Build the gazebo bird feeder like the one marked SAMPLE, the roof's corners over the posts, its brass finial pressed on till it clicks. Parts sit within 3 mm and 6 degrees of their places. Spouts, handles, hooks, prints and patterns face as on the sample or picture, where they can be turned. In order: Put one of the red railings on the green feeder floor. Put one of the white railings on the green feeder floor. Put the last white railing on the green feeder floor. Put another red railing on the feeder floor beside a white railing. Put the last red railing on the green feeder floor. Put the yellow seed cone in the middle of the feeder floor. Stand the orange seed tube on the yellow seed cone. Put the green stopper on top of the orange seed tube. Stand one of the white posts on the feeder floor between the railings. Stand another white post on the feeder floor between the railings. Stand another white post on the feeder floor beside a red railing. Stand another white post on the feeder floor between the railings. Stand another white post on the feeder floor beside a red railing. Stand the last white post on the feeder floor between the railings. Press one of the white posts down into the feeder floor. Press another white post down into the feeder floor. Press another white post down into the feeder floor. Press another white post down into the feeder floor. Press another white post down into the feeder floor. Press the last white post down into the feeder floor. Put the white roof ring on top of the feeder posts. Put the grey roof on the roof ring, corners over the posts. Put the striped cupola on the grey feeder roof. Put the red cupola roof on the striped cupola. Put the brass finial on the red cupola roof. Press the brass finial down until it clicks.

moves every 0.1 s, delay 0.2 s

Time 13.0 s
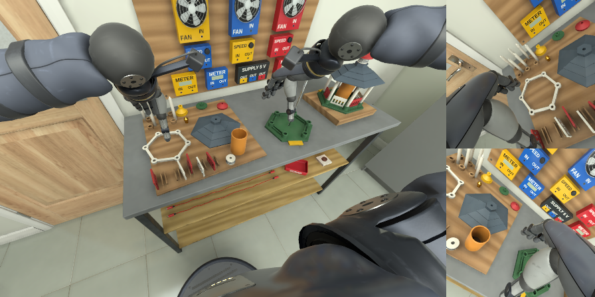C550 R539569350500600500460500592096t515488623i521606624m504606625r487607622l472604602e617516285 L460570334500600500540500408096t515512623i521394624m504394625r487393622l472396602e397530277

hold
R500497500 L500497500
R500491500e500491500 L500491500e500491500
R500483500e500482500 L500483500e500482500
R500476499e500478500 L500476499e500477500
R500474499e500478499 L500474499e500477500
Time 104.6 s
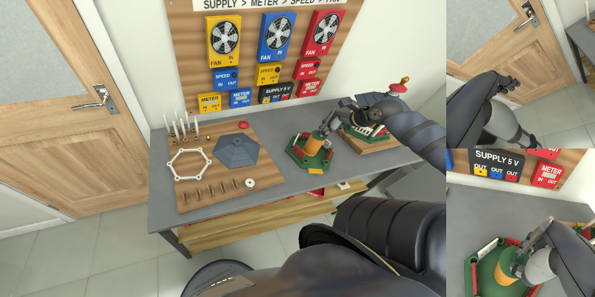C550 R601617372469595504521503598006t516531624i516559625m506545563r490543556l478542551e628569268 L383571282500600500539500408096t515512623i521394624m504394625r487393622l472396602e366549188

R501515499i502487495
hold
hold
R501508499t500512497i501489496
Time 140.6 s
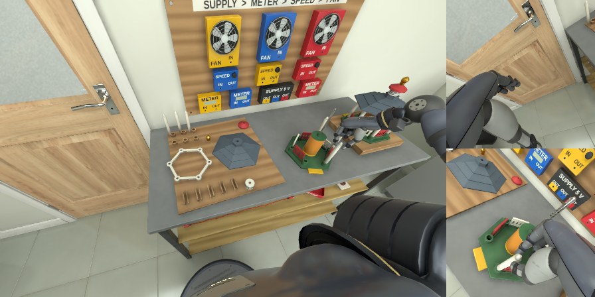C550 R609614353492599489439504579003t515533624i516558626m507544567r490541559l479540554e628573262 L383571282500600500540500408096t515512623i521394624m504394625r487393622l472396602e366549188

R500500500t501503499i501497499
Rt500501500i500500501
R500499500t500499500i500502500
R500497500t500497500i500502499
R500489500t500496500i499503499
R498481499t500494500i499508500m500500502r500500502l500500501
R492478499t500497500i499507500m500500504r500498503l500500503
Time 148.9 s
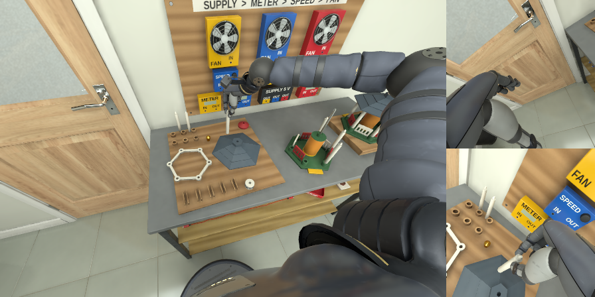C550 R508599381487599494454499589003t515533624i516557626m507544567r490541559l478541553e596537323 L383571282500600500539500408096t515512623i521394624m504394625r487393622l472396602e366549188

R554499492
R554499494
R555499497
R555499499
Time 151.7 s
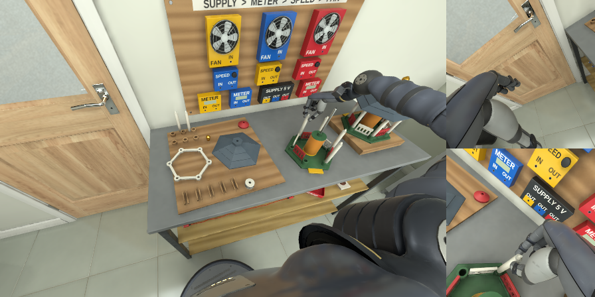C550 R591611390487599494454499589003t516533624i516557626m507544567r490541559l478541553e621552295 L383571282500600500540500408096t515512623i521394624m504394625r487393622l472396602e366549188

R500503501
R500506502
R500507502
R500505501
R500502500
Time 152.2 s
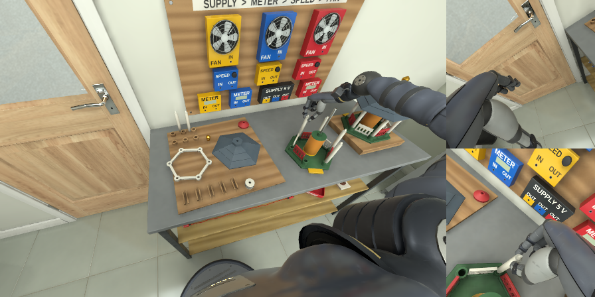C550 R591613391487599494454499589003t516533624i516557626m507544567r490541559l478541553e621552296 L383571282500600500539500408096t515512623i521394624m504394625r487393622l472396602e366549188

R500501499t499507498
hold
R500501500
Rt500505499i501495499
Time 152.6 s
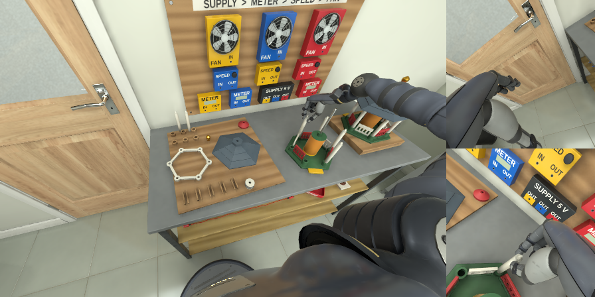C550 R591614391487599494454499589003t516533624i516557626m507544567r490541559l478541553e621552296 L383571282500600500539500408096t515512623i521394624m504394625r487393622l472396602e366549188

Rt500502500i500498500
R500500500t500499500i500501500
Rt501498500i500502500
R500497500t501497500i500503500
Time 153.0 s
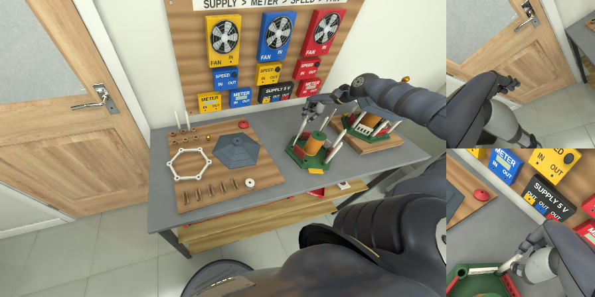C550 R591614391487599494454499589004t515532624i516558626m507544567r490541559l478541553e621552296 L383571282500600500540500408096t515512623i521394624m504394625r487393622l472396602e366549188

R500489500t500496500i499504500
R499480499t499495500i499508499m500500502r500500502l500499502
R494478494500501500500t499497500m500498504r500500503l500499504
R487480488m500498504r500500504
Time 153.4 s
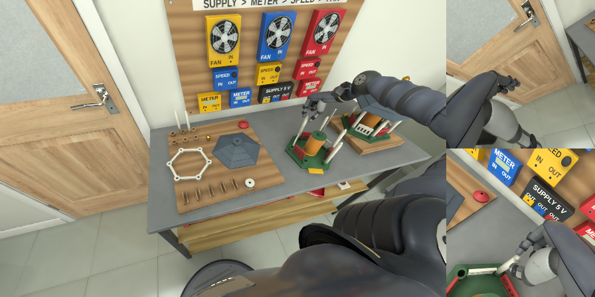C550 R591611391487599494454499589009t516528624i515562626m507544567r490541559l478541553e621552296 L383571282500600500540500408096t515512623i521394624m504394625r487393622l472396602e366549188

R476486478500502500500m500499503l501499504
R466493469499503500500m500500502r500500502l500500502
R460497465500503500500r500500502l500500502
R459499464500503500500m500501502
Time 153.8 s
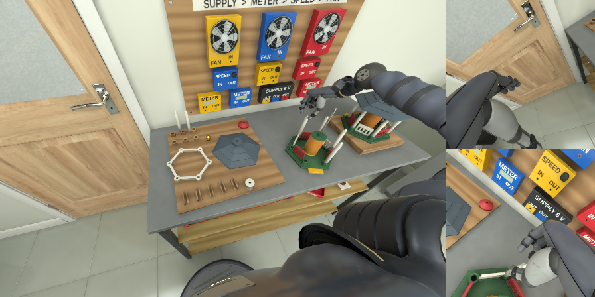C550 R583604384487599495456499590014t515526624i515568625m507542571r490541563l479539558e624553291 L383571282500600500539500408096t515512623i521394624m504394625r487393622l472396602e366549188

R456500467499503500500i500499500r500499501e502506491
R453501473499503500500r500499501
R449501483500504501500m499501501
R447503490499504501500
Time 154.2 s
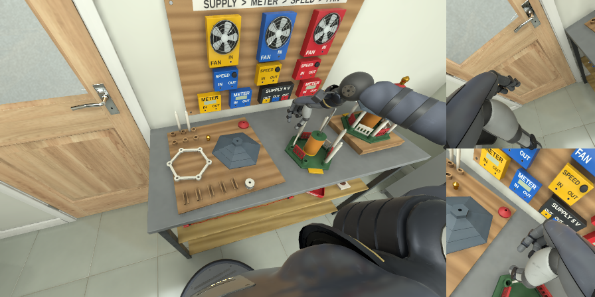C550 R565603370487599495460499592014t515526624i515568625m507543573r490541565l478539560e626556284 L383571282500600500540500408096t515512623i521394624m504394625r487393622l472396602e366549188

R446502498499504500500
R446502503500504500500
R445501508500504501500
R446502512500504501500e466484546
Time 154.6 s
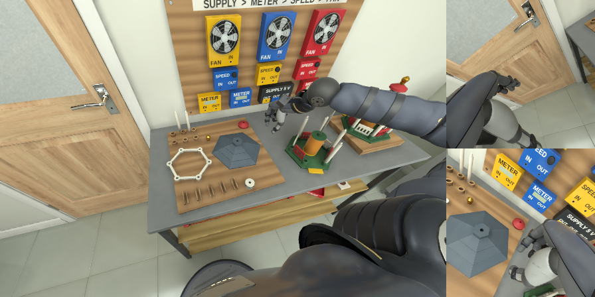C550 R545604366487599495465500594014t515526624i515567625m506543574r490540566l478539560e622552294 L383571282500600500539500408096t515512623i521394624m504394625r487393622l472396602e366549188

R448502515500504500500
R449501517500503500500
R449501519500503500500
R449501521500504500500
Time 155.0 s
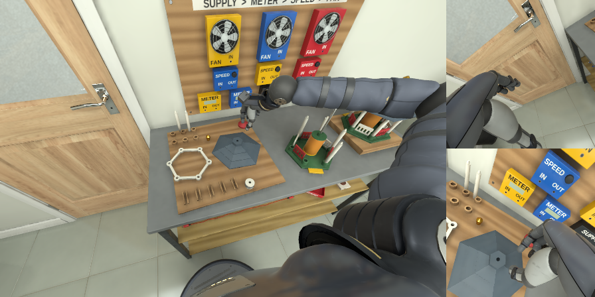C550 R519605372487599496471500596014t515526624i515567625m506543574r490540566l478539560e608545314 L383570282500600500540500408096t515512623i521394624m504394625r487393622l472396602e366549188

R450501522500504500500e450493530
R451501523501503501500e449493525
R451502523501503501500
R452502523500503500500
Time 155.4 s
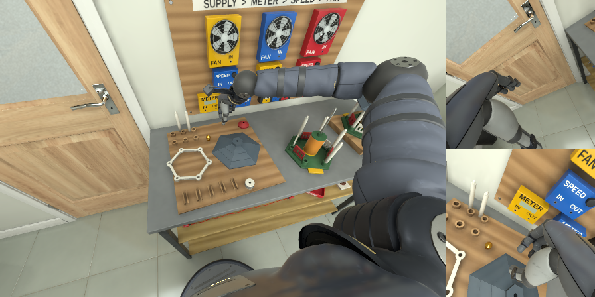C550 R497605382487599496476500597014t515526624i515567625m506543574r490540566l478539560e587542330 L383571282500600500539500408096t515512623i521394624m504394625r487393622l472396602e366549188

R452501523500503500500
R452502524501504500500
R451502524501504500500
R451503524501503500500e441507501
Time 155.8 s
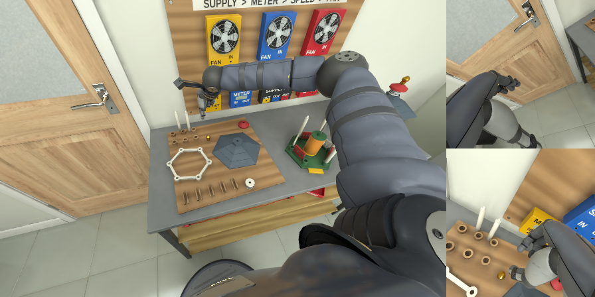C550 R476606392486599497480500598014t515526624i515567625m506543574r490540566l478539560e564542338 L383570282500600500540500408096t515512623i521394624m504394625r487393622l472396602e366549188

R452504523501503500500
R456504523501503500500
R466505517500503500500
R478505512
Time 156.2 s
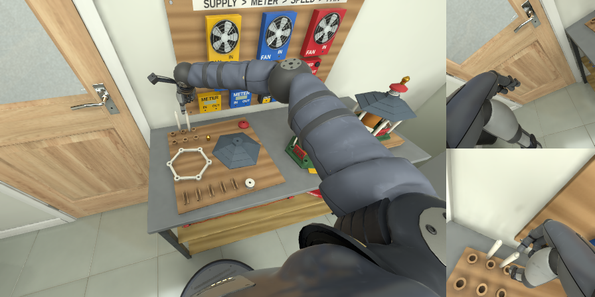C550 R455608403487599498485500599014t515526624i515567625m506543574r490540566l478539560e538546339 L383571282500600500540500408096t515512623i521394624m504394625r487393622l472396602e366549188

R490503507
hold
hold
hold
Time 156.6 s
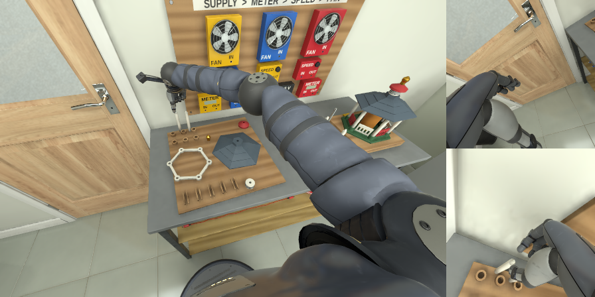C550 R446609407487599498487501599014t515526624i515567625m506543574r490540566l478539560e521552335 L384571282500600500539500408096t515512623i521394624m504394625r487393622l472396602e366549188

hold
hold
hold
hold
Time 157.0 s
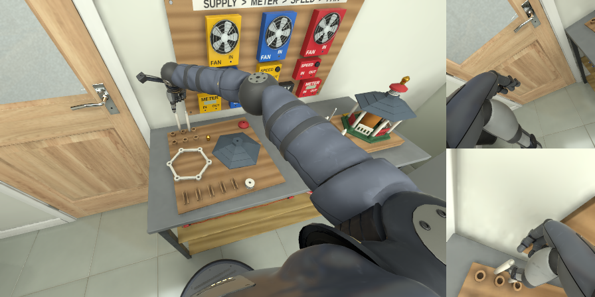C550 R446609407487599498487500599014t515526624i515567625m506543574r490540566l478539560e521552335 L383571282500600500540500408096t515512623i521394624m504394625r487393622l472396602e366549188

hold
R501505500
R501510499
R501514499
R501514500
R500513500501500501500
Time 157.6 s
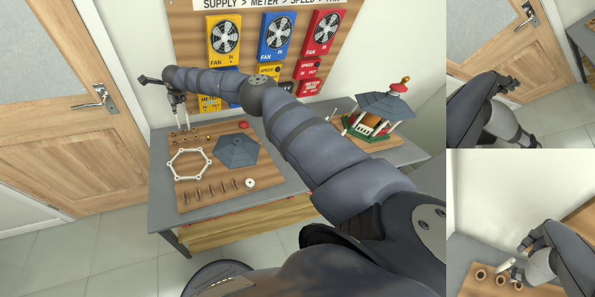C550 R446611407487599498487500599014t515526624i515567625m506543574r490540566l478539560e521553336 L383571282500600500540500408096t515512623i521394624m504394625r487393622l472396602e366549188

R500510500t500504500i500497500
R500507500500500500500t500505500i500496500
R500504500t500505500i500496500
Rt500505500i500495500
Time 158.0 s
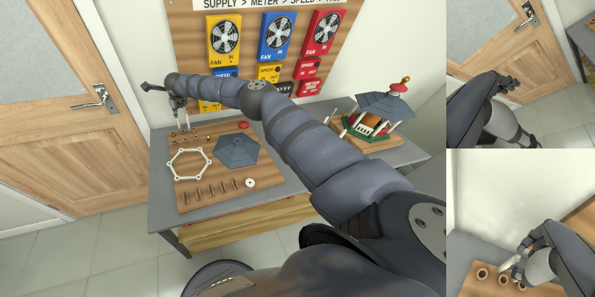C550 R447617407486599499487499599012t515528624i515566625m506543574r490540566l478539560e521556336 L383571282500600500540500408096t515512623i521394624m504394625r487393622l472396602e366549188

Rt500504500i500495500
Rt500504500i500495500
Rt500505500i501495500
Rt500503499i500497499
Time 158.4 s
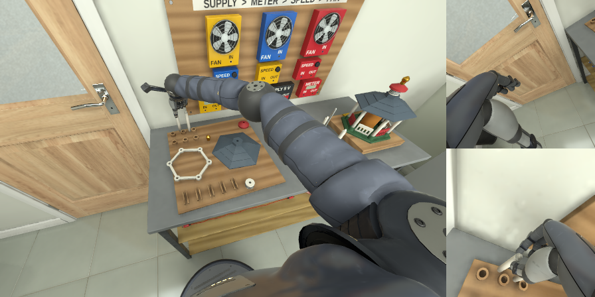C550 R446618407486599499487500599004t515534625i515561626m506543574r490540566l478539560e520556335 L383571282500600500540500408096t515512623i521394624m504394625r487393622l472396602e366549188

Rt501506498i501494498m500500497r500500498l501500497
R501499500r500500497
R502491499t501508498i501493498m500500497
R505482496500499500500m500500497r500500497l500500498e511484505
R514478489500498500500m500500497l500500498
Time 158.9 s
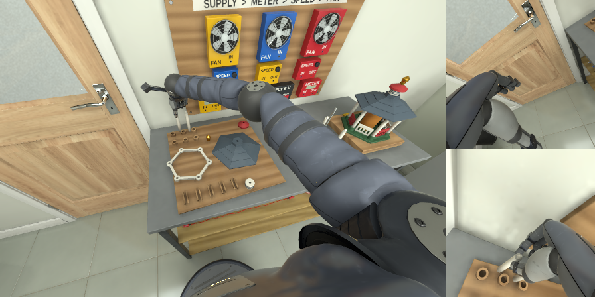C550 R446618407486599499487500599002t515535625i516559626m506544572r491540564l479539557e521556335 L383571282500600500540500408096t515512623i521394624m504394625r487393622l472396602e366549188

R525481481500496500500
R534486474500494500500t500507498m500500497r499501498l500501498
R540489469500492500500
R542492466499492500500e559485501
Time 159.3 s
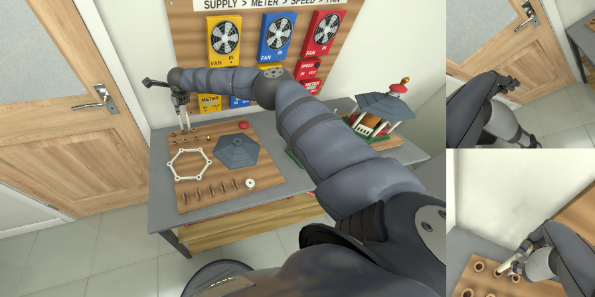C550 R451611404486599499485499599002t515535625i516559626m506544569r491540561l479539555e533549339 L384571282500600500539500408096t515512623i521394624m504394625r487393622l472396602e366549188

R542493466499492500500e557486496
R541494466499493500500
R541495466499494500500
R542496466499496499500
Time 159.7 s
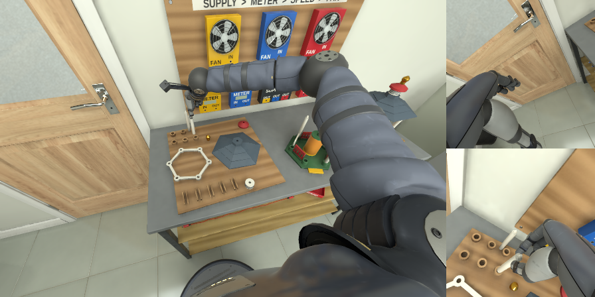C550 R469606388486599497473499596002t515535625i516559626m506544567r490541559l478540554e558542339 L383570282500600500540500408096t515512623i521394624m504394625r487393622l472396602e366549188

R542495466e547496484
R542496466499499500500e546497481
R542496467e545501478
R543496467e544505475
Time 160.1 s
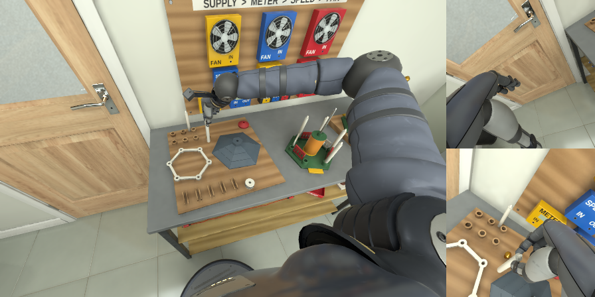C550 R487604373486599496468499595002t515535625i516559626m506544567r490541559l478540554e579540333 L383570282500600500539500408096t515512623i521394624m504394625r487393622l472396602e366549188

R544496468e546506470
R545496470
R545496471500500499500
R546496473500501499500
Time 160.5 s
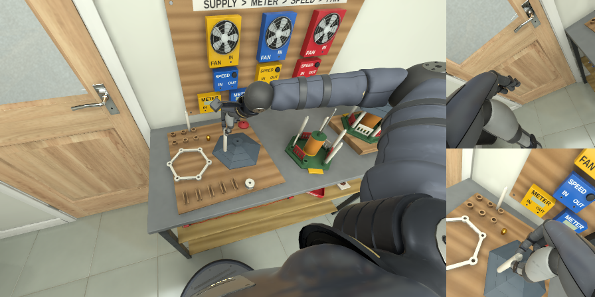C550 R505602359486599496467499594002t515535625i516559626m506544567r490541559l478540554e599542322 L383571282500600500539500408096t515512623i521394624m504394625r487393622l472396602e366549188

R547496475
R549496478499503500500
R550496481499504500500
R551496485500504499500
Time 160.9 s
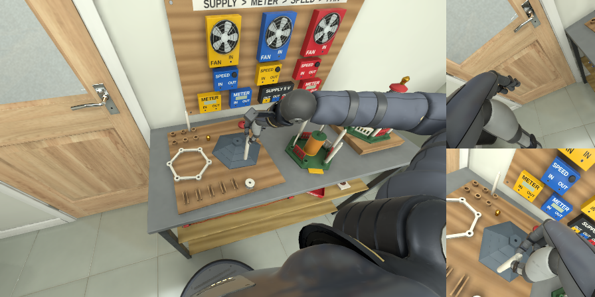C550 R522601348486599497468499595002t515535625i516559626m506544567r490541559l478540554e617549302 L383571282500600500539500408096t515512623i521394624m504394625r487393622l472396602e366549188

R552496490500504499500e518527437
R553497498499504500500e510526443
R552497506499504500500e505519454
R551497514500505499500e501512469
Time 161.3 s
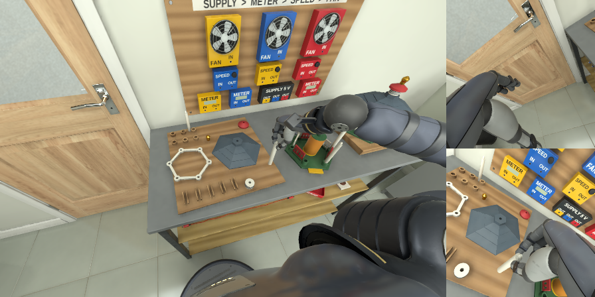C550 R547598340486599498474499597002t515535625i516559626m506544567r490541559l478540554e628559275 L383570282500600500539500408096t515512623i521394624m504394625r487393622l472396602e366549188

R550498519500505499500e500507480
R548498523500504500500e500504488
R546500523500504500500e500503493
R540505520500504500500e500501497
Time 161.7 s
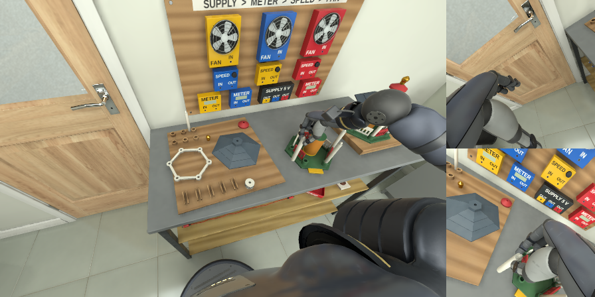C550 R569597344486599498481499598002t515535625i516559626m506544567r490541559l478540554e629566259 L383571282500600500540500408096t515512623i521394624m504394625r487393622l472396602e366549188

R531511515500504499500e500500499
R518516509e500501498
R507518504
R502512501
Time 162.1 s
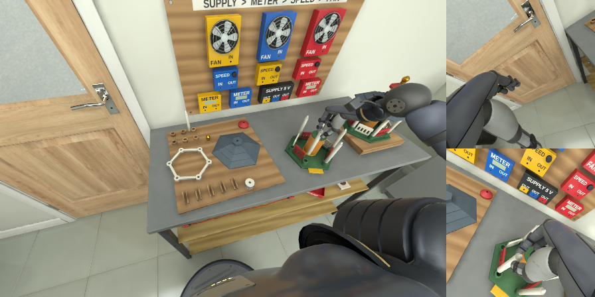C550 R586599353485599498487500599002t515535625i516559626m506544567r490541559l478540554e629566257 L383570282500600500540500408096t515512623i521394624m504394625r487393622l472396602e366549188

hold
hold
hold
R499506500
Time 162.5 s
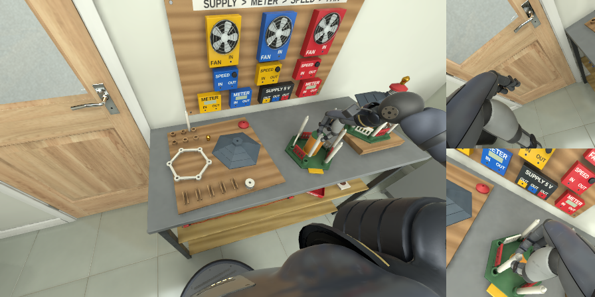C550 R588605354486599499487499599002t515535625i516559626m506544567r490541559l478540554e629567257 L383571282500600500539500408096t515512623i521394624m504394625r487393622l472396602e366549188

R498513500t502507498r500501499
R499515501
R499514501
R499508500
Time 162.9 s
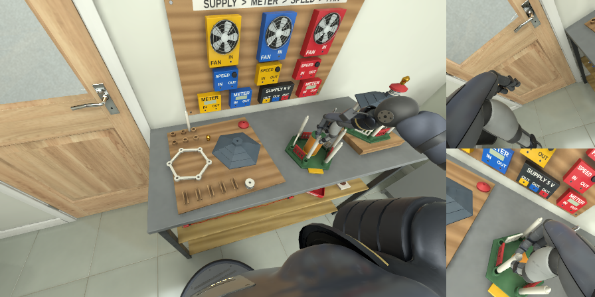C550 R588607354486599499487499599002t515535625i516559626m506544567r490541559l478540554e629567257 L383571282500600500539500408096t515512623i521394624m504394625r487393622l472396602e366549188

hold
hold
R501503500
R502506501
R501507501
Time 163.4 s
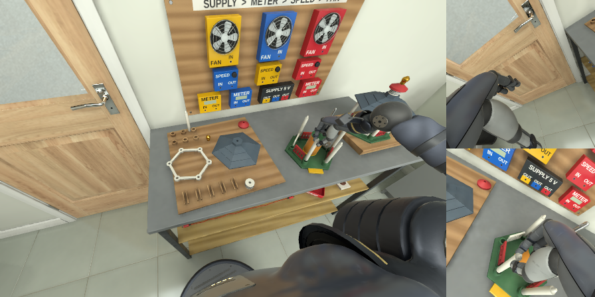C550 R588611354486599499487500599002t516535625i516559626m506544567r490542559l478540554e629566257 L383571282500600500540500408096t515512623i521394624m504394625r487393622l472396602e366549188

R500506500e499504500
hold
hold
hold
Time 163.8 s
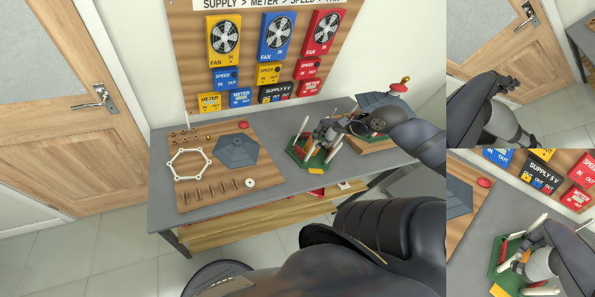C550 R588614354486599499487499599002t516535625i516559626m506544567r490542559l478540554e629567257 L383571282500600500539500408096t515512623i521394624m504394625r487393622l472396602e366549188

Rt500505499i501494499
Rt500502500i500498500
R500500500t500499500i500501500
R500498500t500498500i500502500
R500489500t500497499i499503499
R499481501t500496500i499504500
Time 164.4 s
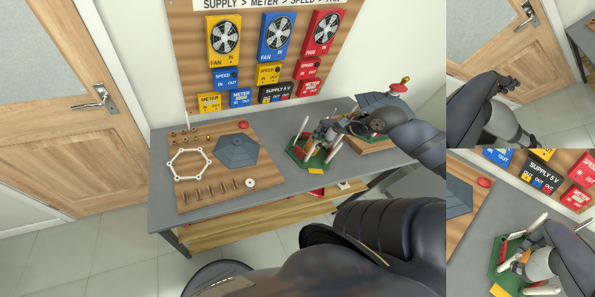C550 R588614354486599499487500599004t516534625i516561626m506544567r490542559l478540554e629567257 L383571282500600500540500408096t515512623i521394624m504394625r487393622l472396602e366549188

R491480503500501500500t500494500i500506500m500500502r500499503l500500502
R481484507500503500500i500505500r500499505
R467490513500505500500m500500502
R456494518500507500500m500500502r500499503l500500502e497488542
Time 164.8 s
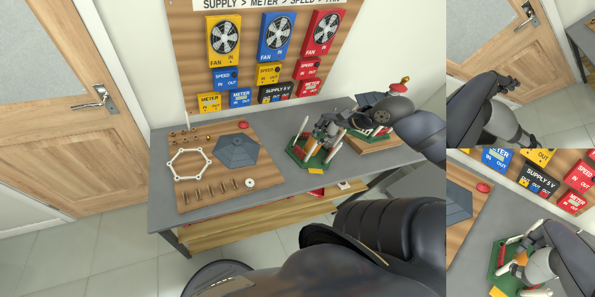C550 R587607355486599499488499599010t516529625i515565626m506544567r490541559l478540554e629566258 L383571282500600500540500408096t515512623i521394624m504394625r487393622l472396602e366549188

R449497520500508500500m500500502r500500502e494485550
R448498521500508500500m500500502r500500502l500500502
R448499520500508500500m500500502
R449500520500508500500m500500502
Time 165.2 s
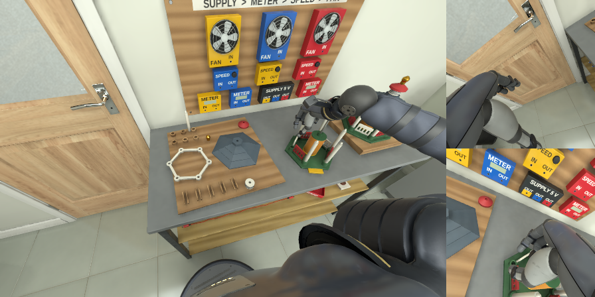C550 R566604363486599500499500600014t516527625i515568626m506544570r490540565l478540557e628560274 L383570282500600500540500408096t515512623i521394624m504394625r487393622l472396602e366549188

R449500520500508501500i500499500m500500502l501500501
R448500520500508501500m500500502
R448501520500508500500m500500502l501499501e458477553
R449501520500508500500e454478548
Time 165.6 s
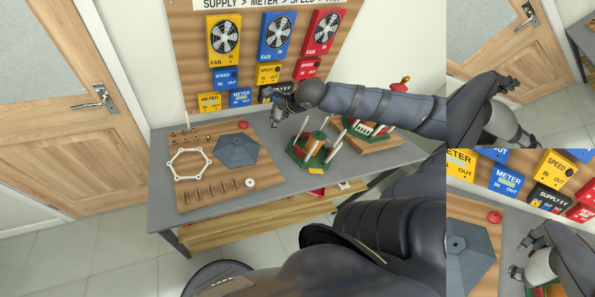C550 R544604372486599501510500599014t516527625i515568626m506543572r490540566l478540558e619550300 L383570282500600500540500408096t515512623i521394624m504394625r487393622l472396602e366549188

R449500520501508500500e450482543
R449501519501508500500e448488538
R448501519500508500500e444492534
R448502519500508501500e442495529
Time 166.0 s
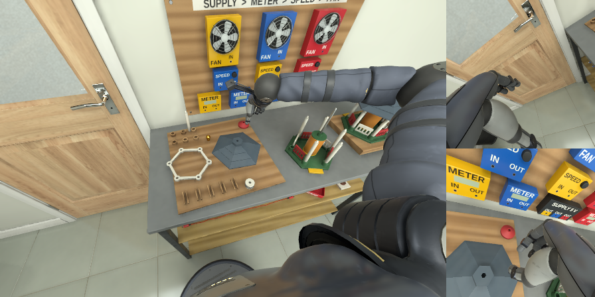C550 R525605380487599503521500598014t516527625i515567626m506543574r490540566l479539559e599541321 L383571282500600500540500408096t515512623i521394624m504394625r487393622l472396602e366549188

R449502520500507500500e443496523
R449501520500507500500
R449502519501508500500
R449502519501508500500
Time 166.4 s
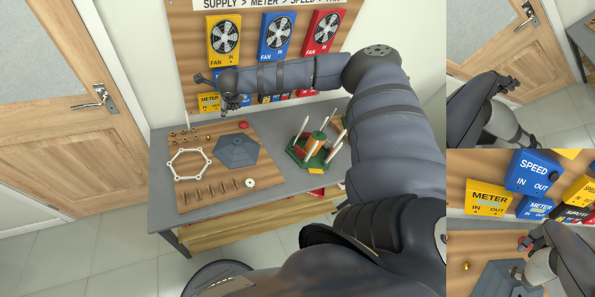C550 R500606390487599504533500594014t516527625i515567626m506543574r490540566l479539559e575538335 L383571282500600500540500408096t515512623i521394624m504394625r487393622l472396602e366549188

R449502520500508500500
R449503520500508500500
R451504519501508501500e433512494
R454504518501507501500
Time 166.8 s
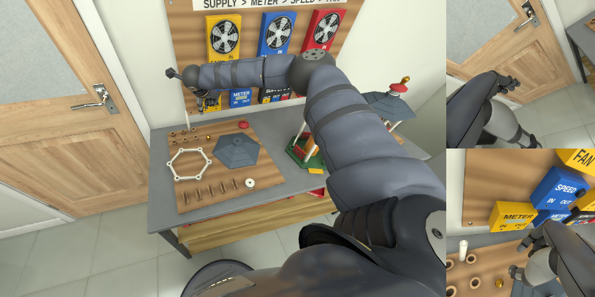C550 R478607399488599505545501589014t516527625i515567626m506543574r490540566l479539559e548541340 L383571282500600500540500408096t515512623i521394624m504394625r487393622l472396602e366549188

R464504515501505500500
R475505510501504500500
R488503506
hold
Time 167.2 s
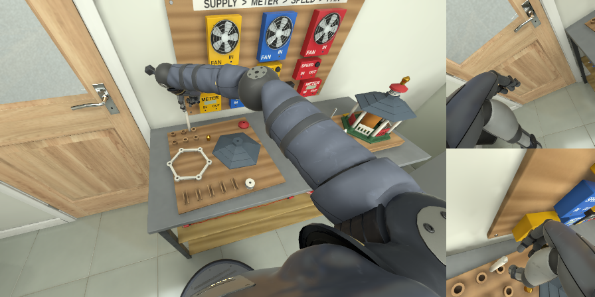C550 R460609406488599507553501585014t516527625i515567626m506543574r490540566l479539559e520548335 L384571282500600500540500408096t515512623i521394624m504394625r487393622l472396602e366549188

hold
hold
hold
hold
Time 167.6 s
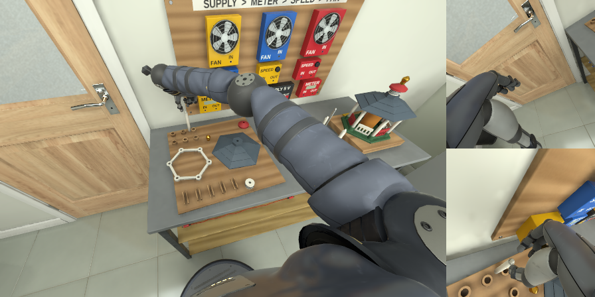C550 R458609407488599508554500584014t516527625i515567626m506543574r490540566l479539559e514551333 L383571282500600500539500408096t515512623i521394624m504394625r487393622l472396602e366549188

R500505501
R501510501
R501514500
R500514500
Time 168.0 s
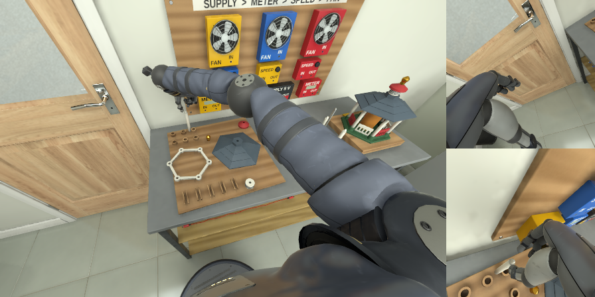C550 R458610408488599508554500584014t516527625i515567626m506543574r490540566l479539559e514551333 L383571282500600500539500408096t515512623i521394624m504394625r487393622l472396602e366549188

R500513500
R500511500t500505500i500495500
R500507500t499506500i500494500
R500504500i500494500
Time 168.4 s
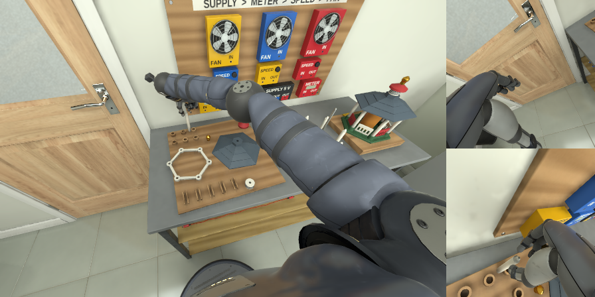C550 R458616408488599508554500584014t516527625i515567626m506543574r490540566l479539559e513554332 L383571282500600500540500408096t515512623i521394624m504394625r487393622l472396602e366549188

Rt500505500i501494500
Rt500505500i500494500
Rt500503500i500494500
Rt500504498i500495498
